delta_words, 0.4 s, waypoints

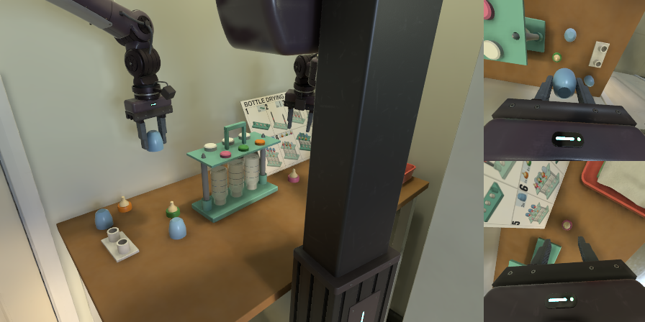R 193 345 1042, -4 99 13, 94 8 -34, 53. L -241 302 799, 0 100 1, -69 1 -72, 45. Base. Camera 556, -1 41 91, 100 1 0

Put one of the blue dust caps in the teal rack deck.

R right 1 away 1 tipaway 0 L right 116 up 7 away 95 cw 3 close 9 B500500500
